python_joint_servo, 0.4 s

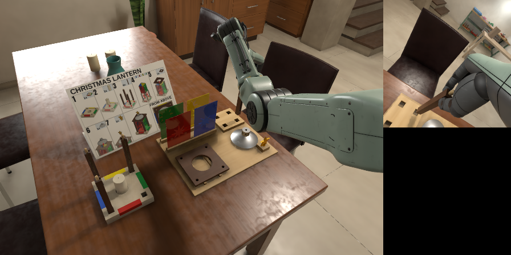R joints -33 47 59 -34 -91 65, 746 303 252, 0 0 -100, 80 -61 0, 3, tips 19 39 148, 21 70 150, 8 53 81, -13 49 73. Torso joints 716. Base. Camera -152 191 809, 68 26 -69, 37 -93 1
arm.servo_j([-0.576, 0.828, 1.022, -0.602, -1.595, 1.132])
arm.gripper.move(0.003)
arm.move_thumb(0.019, 0.039, 0.148)
arm.move_index(0.021, 0.070, 0.150)
arm.move_middle(0.008, 0.053, 0.081)
arm.move_ring(-0.013, 0.049, 0.073)
torso.move(0.716)
base.move(0.000, 0.000, 0.000)

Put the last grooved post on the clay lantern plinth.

arm.servo_j([-0.575, 0.825, 1.008, -0.601, -1.583, 1.140])
arm.gripper.move(0.000)
arm.move_thumb(0.022, 0.062, 0.140)
arm.move_index(0.025, 0.048, 0.141)
arm.move_middle(0.008, 0.053, 0.077)
arm.move_ring(-0.013, 0.050, 0.068)
torso.move(0.760)
